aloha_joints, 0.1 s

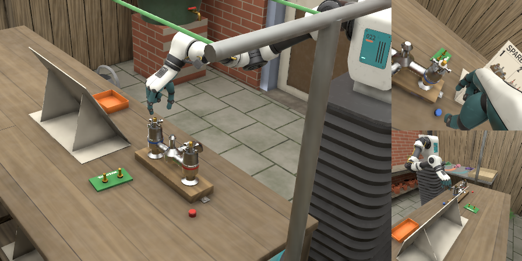R joints 16 51 99 43 -75 16, 498 -494 158, 0 -1 -100, 99 -16 0, 34, tips 15 14 125, 15 82 126, 6 44 75, -10 40 66, -21 39 59. Torso joints 400. Base. Camera 1471 617 949, -62 -60 -51, -71 71 2
[0.285, 0.895, 1.721, 0.751, -1.311, 0.272, 0.35, 0.015, 0.014, 0.125, 0.015, 0.082, 0.126, 0.006, 0.044, 0.075, -0.010, 0.040, 0.066, -0.021, 0.039, 0.059, 0.400, 0.000, 0.000, 0.000]

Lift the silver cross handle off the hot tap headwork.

[0.360, 0.771, 1.855, 0.557, -1.546, 0.453, 0.30, 0.015, 0.016, 0.125, 0.015, 0.077, 0.126, 0.006, 0.044, 0.075, -0.010, 0.040, 0.066, -0.021, 0.039, 0.059, 0.400, 0.000, 0.000, 0.000]
